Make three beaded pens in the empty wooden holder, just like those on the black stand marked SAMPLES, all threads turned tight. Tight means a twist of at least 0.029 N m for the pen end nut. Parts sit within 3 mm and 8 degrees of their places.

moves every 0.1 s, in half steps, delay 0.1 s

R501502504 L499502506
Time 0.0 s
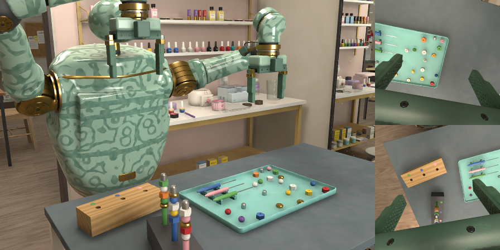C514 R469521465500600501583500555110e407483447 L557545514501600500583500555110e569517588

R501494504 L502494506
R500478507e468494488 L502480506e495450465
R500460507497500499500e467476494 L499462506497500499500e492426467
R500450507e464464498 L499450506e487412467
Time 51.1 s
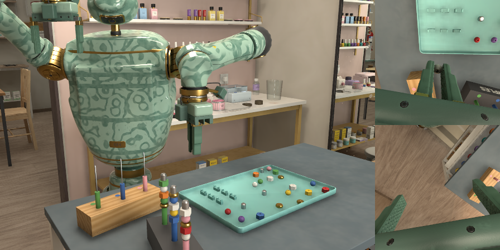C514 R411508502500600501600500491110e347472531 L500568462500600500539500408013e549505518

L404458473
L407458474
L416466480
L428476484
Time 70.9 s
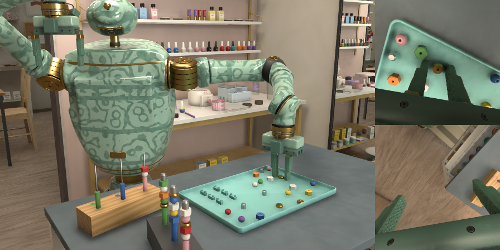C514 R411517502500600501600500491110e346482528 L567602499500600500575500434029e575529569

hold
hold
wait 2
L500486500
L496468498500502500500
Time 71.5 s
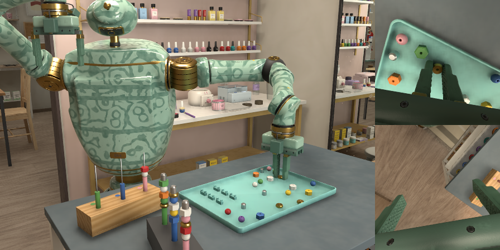C514 R411517502500600501600500491110e346482528 L567602499500600500575500434017e575529569

L479454490500508500500
L458450480500514500500
L430452468500522500500
L414460459501528502500
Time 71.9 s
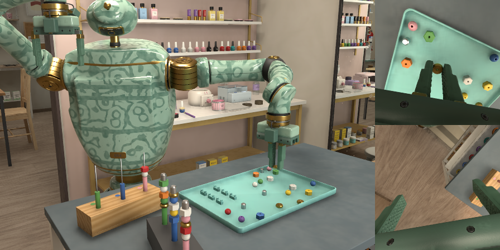C514 R411517502500600501600500491110e346482528 L561592496500600500571500429017e575529569

L404464454501532502500
L401464454500532500500
L401464454500532500500
L401464454500532500500e477506409
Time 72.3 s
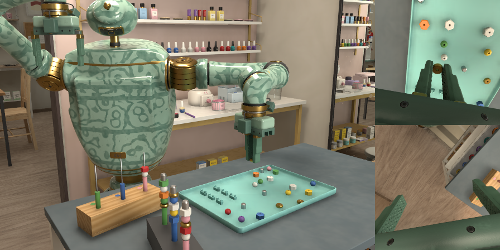C514 R411517502500600501600500491110e346482528 L541583487500600500553500415017e574532555

L402464453501532502500
L402462453500532500500
L401464454501532502500
L401464454498532501500
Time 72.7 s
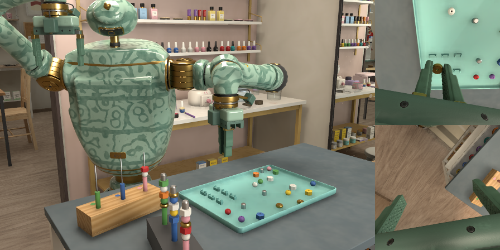C514 R411517502500600501600500491110e346482528 L521575478501600501532500405017e567533536

L402462455498532501500
L401462454498532501500
L404464454501532502500
L401464454498532501500
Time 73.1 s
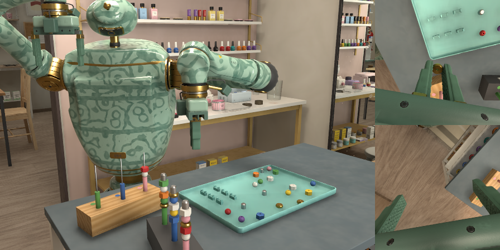C514 R411517502500600501600500491110e346482528 L500567468500600500510500400017e555530518

L401462454498532501500
L405464456498532501500
L415470461498528501500
L430480468498522501500
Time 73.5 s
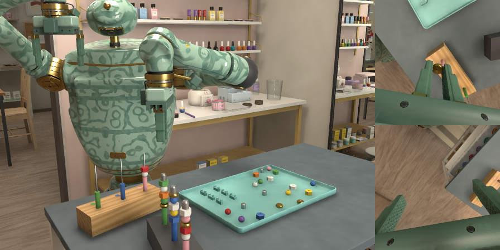C514 R411517502500600501600500491110e346482528 L480559459501600501486501401017e538525503

L454498478498514501500
L478516489498508501500
L493518497
hold
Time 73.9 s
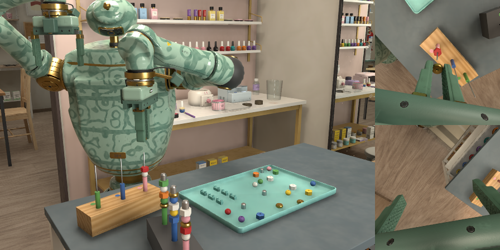C514 R411517502500600501600500491110e346482528 L472559455500600501477501403017e527525498

hold
L501514502
L502526503
L502532503
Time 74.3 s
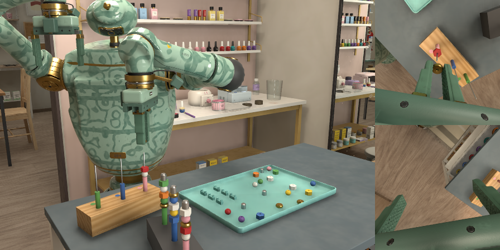C514 R411517502500600501600500491110e346482528 L471561455500600500477500403017e527526498

L501530502
L499526503
L499518503
L501510502
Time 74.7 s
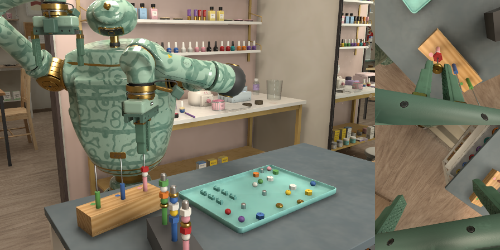C514 R411517502500600501600500491110e346482528 L472566455500600500477500403017e528530498

hold
hold
hold
L498518501e497512499
L498534501
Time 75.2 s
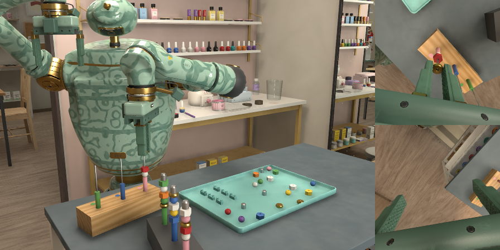C514 R411517502500600501600500491110e346482528 L472567455500600500477500403017e529531498

L500542500
L500538500500500500510
L501524502
hold
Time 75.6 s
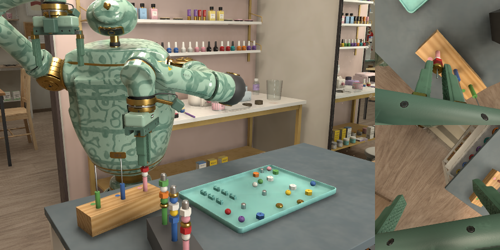C514 R411517502500600501600500491110e346482528 L472574455500600501477500403022e528536498

hold
hold
hold
L500486500
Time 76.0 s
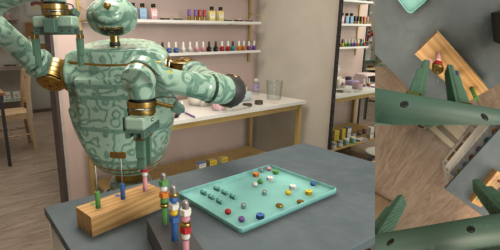C514 R411517502500600501600500491110e346482528 L472575455500600500477500403027e529537498

L500468500
L505444504500498500500
L512434511500492500500
L532442522500480500500
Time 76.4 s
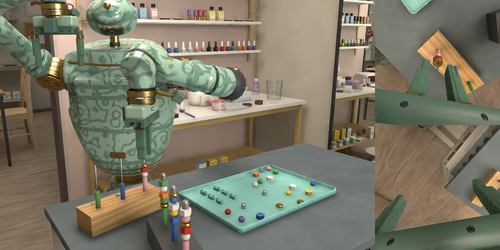C514 R411517502500600501600500491110e346482528 L472566455500600500478500402027e529533498

L549464532500472500500
L559486540500466500500
R501502502 L564500544500462500500
L564508544502460499500
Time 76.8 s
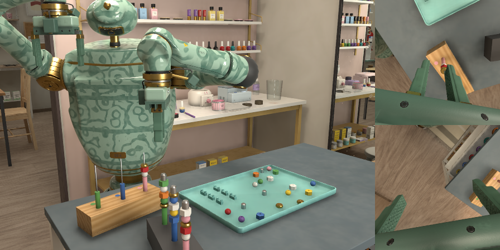C514 R411517502500600501600500491110e346482528 L482560462500600499499499400027e538525503

L565514543502460499492
L563520542502462499500
L563526542502462499500
L560530542500462500500
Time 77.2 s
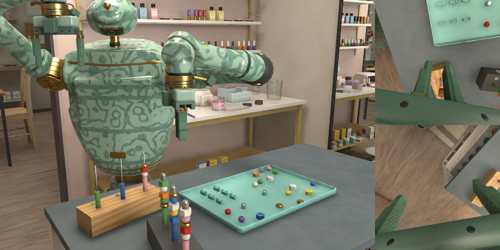C514 R411517502500600501600500491110e346482528 L495562470500600500526500403019e551524513

L561532543500460500500
L563530542502460499500
L561530540502462499500
L560532542502462499500
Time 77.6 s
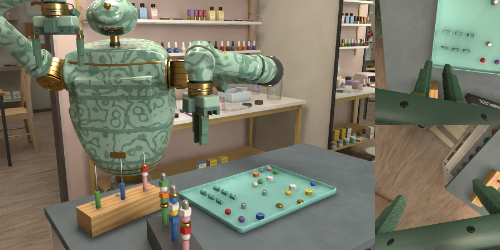C514 R411517502500600501600500491110e346482528 L508568479500600500552500415019e561527525

L560532542500462500500
L560530542500462500500
L560530542502462499500
L561530540502462499500
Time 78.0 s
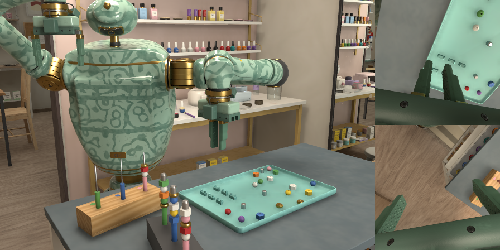C514 R411517502500600501600500491110e346482528 L521574487500600500574500432019e569529539

L559530540500462500500
L560532542500462500500
L560530542500462500500
L560530542502462499500
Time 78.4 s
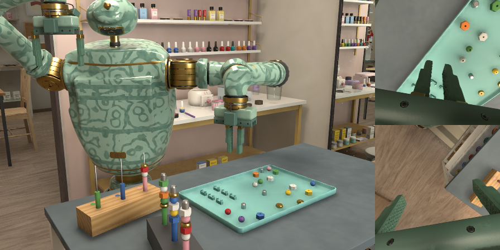C514 R411517502500600501600500491110e346482528 L533580495500600500589500455019e573531554

L559530540502462499500
L560532542500462500500
L561532540499462498500
L561530540499462498500
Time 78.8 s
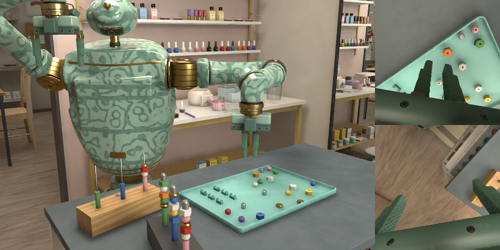C514 R411517502500600501600500491110e346482528 L546586503499600500598501481019e575531569

L559530540500462500500
L555528538500464500500
L550526534502468499500e494504545
L537520526502476499500
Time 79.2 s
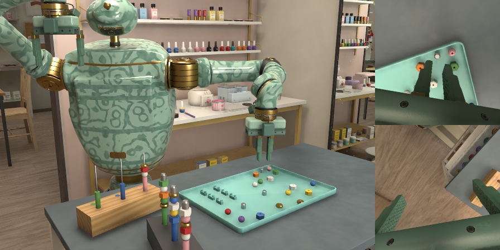C514 R411517502500600501600500491110e346482528 L558592511500600500600500507019e574531581

L524514518500484500500
hold
L502504503499498498500
L500502500
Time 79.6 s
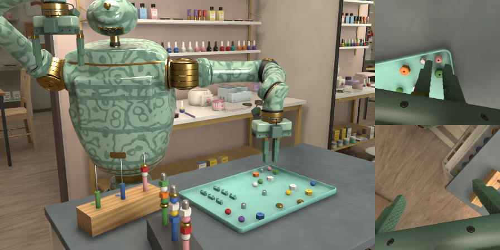C514 R411517502500600501600500491110e346482528 L562594514500600500599500517019e573532586

hold
hold
L500510500500498500500
L500518500500496500500
L500526500500494500500
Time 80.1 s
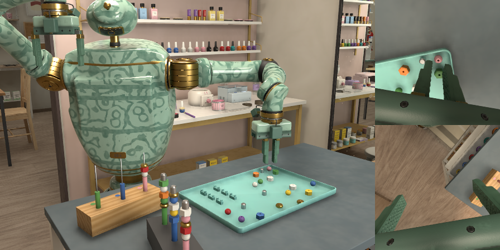C514 R411517502500600501600500491110e346482528 L562595514500600500598500518019e573532585

L500530500
L500530500500498500500
L500524500
hold
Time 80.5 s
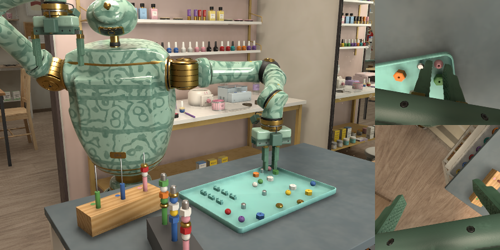C514 R411517502500600501600500491110e346482528 L562601513500600500598500520019e574532584

hold
hold
L498502501500500500482
hold
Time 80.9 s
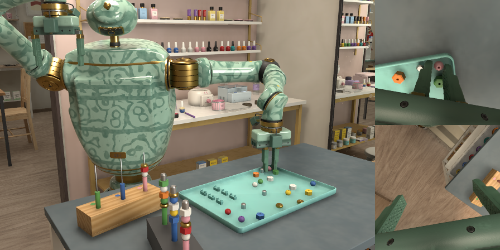C514 R411517502500600501600500491110e346482528 L562601513500600500598500520016e574532584

hold
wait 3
L500488500
L499472498
L486456490500506500500e501502497
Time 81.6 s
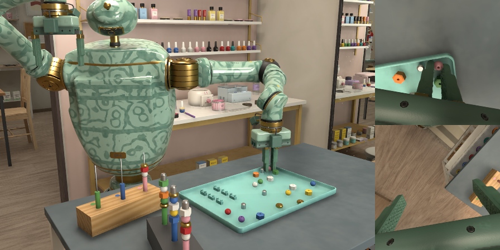C514 R411517502500600501600500491110e346482528 L562601513500600500598500520013e574532584

L467452479500516500500
L444456463500526500500
L426464451501532502500
L417468445501536502500
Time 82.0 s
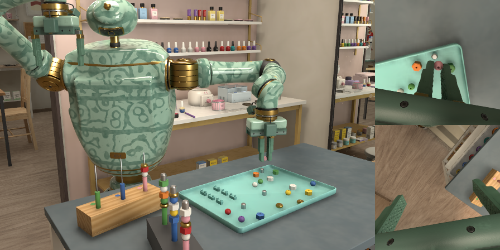C514 R411517502500600501600500491110e346482528 L556591509500600500599500510013e574531580

L416468444500538500500
L413468443500538500500
L413466443500538500500
L413466443498538501500
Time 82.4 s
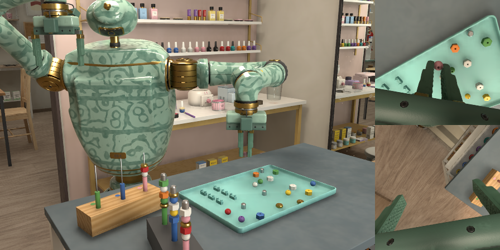C514 R411517502500600501600500491110e346482528 L538583498500600500599500484013e574531561

L413466443498538501500e473490397
L413466443501538502500e463484397
L415466442500538500500
L411468444498538501500
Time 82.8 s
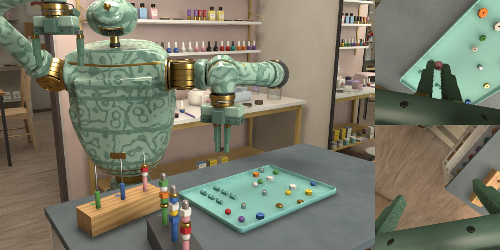C514 R411517502500600501600500491110e346482528 L520576486500600500591500458013e569530540

L414466445498538501500
L413464443499538503500
L412466442498538501500
L413466443498538501500
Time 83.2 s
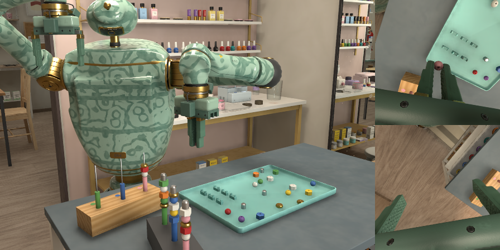C514 R411517502500600501600500491110e346482528 L502568475500600501575501434013e557527520

L414466445498538501500
L414466445498538501500
L417468445498536501500
L429474452498532501500
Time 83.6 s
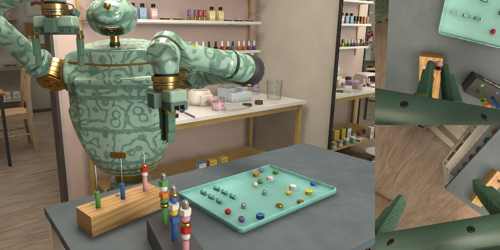C514 R411517502500600501600500491110e346482528 L484561463500600501555501416013e541523505

L442484462498526501500
L464502476498516501500
L482518488498508501500
L498518497
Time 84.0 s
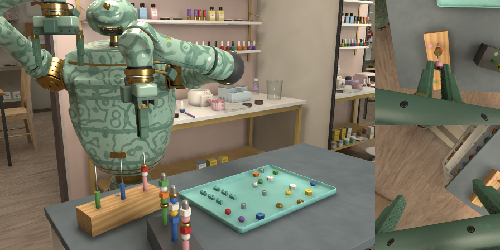C514 R411517502500600501600500491110e346482528 L471557455500600501538501407013e527522498

L500508500
hold
hold
L501514502
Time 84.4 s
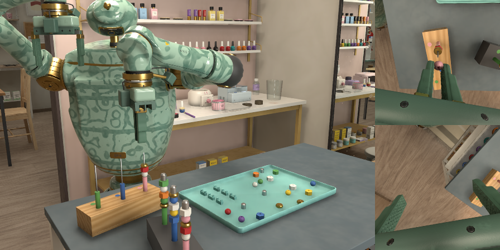C514 R411517502500600501600500491110e346482528 L470559454500600500537501407013e526523498

L501526502
L501532502499500498500
L499530503
L499524503
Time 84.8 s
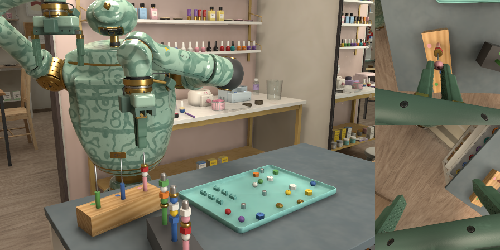C514 R411517502500600501600500491110e346482528 L470563454500600500537500407013e527526498

L501516502
L501510502
hold
hold
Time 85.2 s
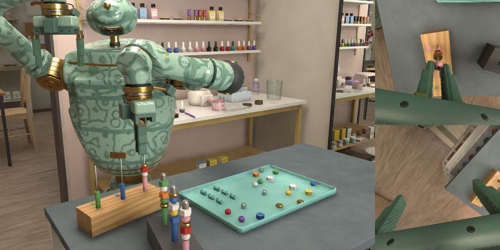C514 R411517502500600501600500491110e346482528 L470566455500600500537500407013e527528498

hold
L500514500e500510500
L500526500
L500532500
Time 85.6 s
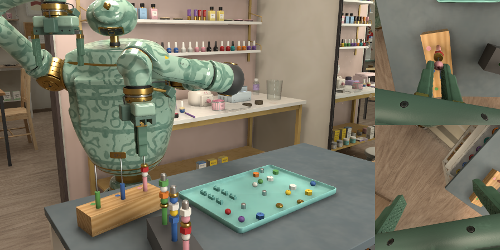C514 R411517502500600501600500491110e346482528 L470568455500600500537500407013e527529498

L501530502500500500511
L501520502
hold
hold
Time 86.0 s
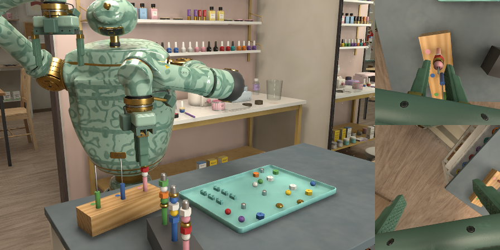C514 R411517502500600501600500491110e346482528 L470573455500600500537500407024e528533498

hold
hold
R503506501501504497500 L500486500
R508512497503510493493 L501468502
R513522494507518488500 L512446504500498500500
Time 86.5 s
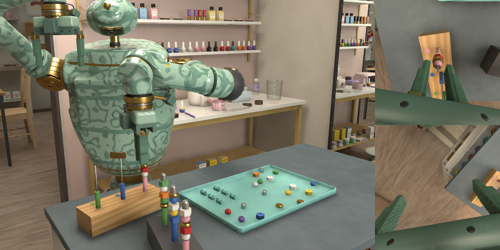C514 R412517502502600501599499489109e346482528 L470571454500600500537500407024e528533498

R518530490509526484495 L530438509500496500500
R523534487509530482500 L562452516500494500500
R524534486508532480495 L587480525500490500500
R524536486508532480500 L604504528500488500500
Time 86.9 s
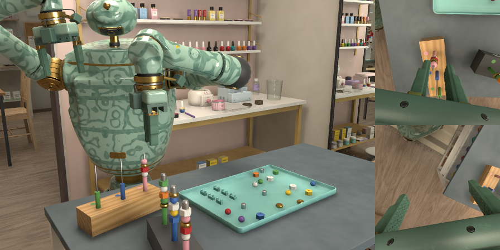C514 R415523499513599506595489470093e344489524 L479560457500600500540500408024e532525500

R524536486508532480495 L606520527502488499504
R523536487510532479500 L604532528502488499500e572524555
R523534484510534479495 L604540528502488499500
R523532484511532480500 L601544528502488499500
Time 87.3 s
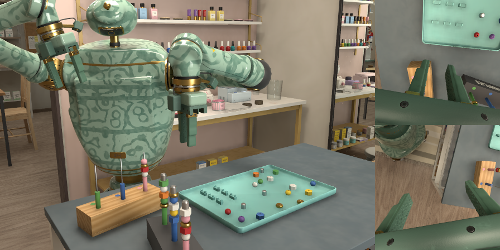C514 R420530496529595508583479448083e341499519 L501564462500600500548500412028e549528511

R523534484508532480495 L601546528500488500500
R521534485508532480500 L600546526500490500500
R521534485510532479495 L600546526502490499500
R522532483510532479500 L600544526502488499500
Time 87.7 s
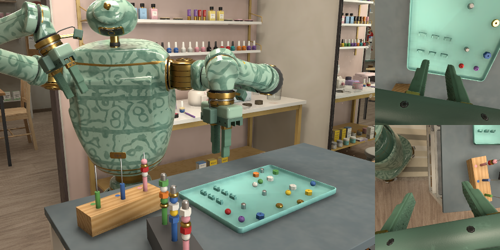C514 R425537492543590506565473429073e338508517 L522573467499600500555500416028e561533525

R522534483508532480494 L598544527499488498500
R522532483508532480500 L600544529499488498500
R520532484510532479495 L600544529500488500500
R521532481510532479500 L600544526500488500500
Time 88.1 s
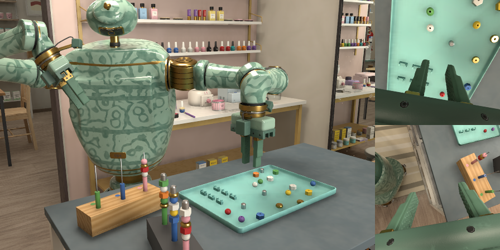C514 R430543488556583500542471414062e335518516 L542582472500600500562500421028e569535539

R522532483510532479495 L600544526500488500500
R522532483509532482500 L595542525499488498500
R519532482509532482495e492530503 L589540524499490498500
R518532480508532480500e493530505 L568530519499492498500
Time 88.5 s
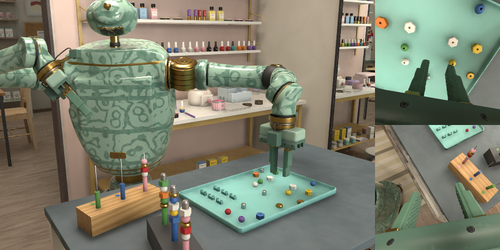C514 R434550484566574491517474405052e333527516 L563591477500600500568500427028e572534549

R519532482510532479495e493532505 L545520513500494500500
R519532482510534479500 L522510507
R520534479510534479495
R520532479508532480500
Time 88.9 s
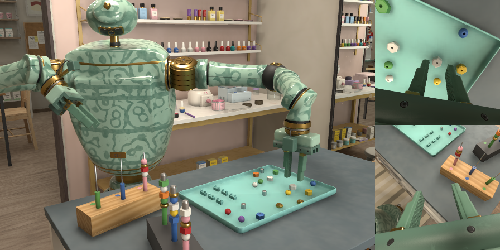C514 R438556480573565479491480403042e332534516 L571594479499600500570500429028e573534552

R518532480508532480494 L498502501
R516532482511532480500
R516532482511532480496
R516530482508532480500
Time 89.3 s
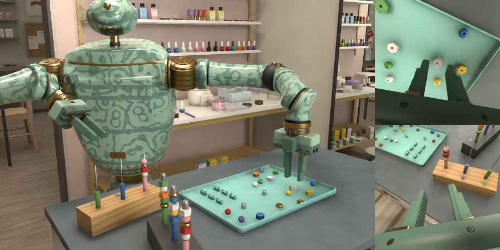C514 R442563475575557467466490406032e333543517 L571595479500600500570500429028e573534552

R516528482506530481500
R512522485505522487500
R506514491504514492500
R502508496502508496500
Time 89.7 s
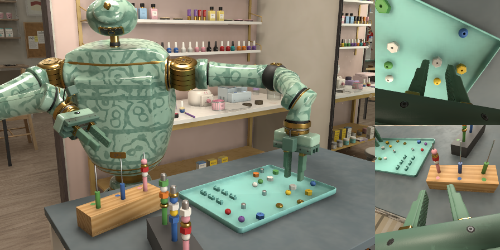C514 R445568472574551456449499414032e336553517 L571595479500600500570500429028e573534552

R501504502501504497497
R501502502500502500497
R498502501500500500500
hold
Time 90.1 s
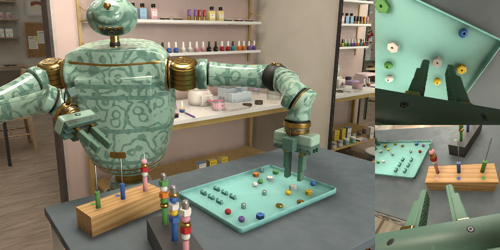C514 R445568471573550454447500416029e336555518 L571594479500600500571500429028e573534552

hold
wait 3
R501504502
hold
hold
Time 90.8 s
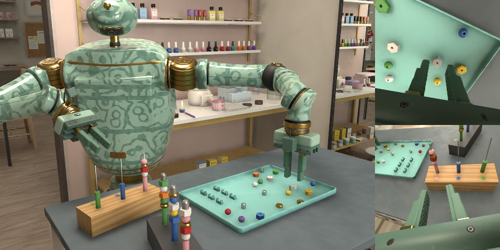C514 R445568471574550454447500415029e336555518 L571594479500600500571500429028e573534552

hold
L498510501
L498518501
L498526501
L498530501
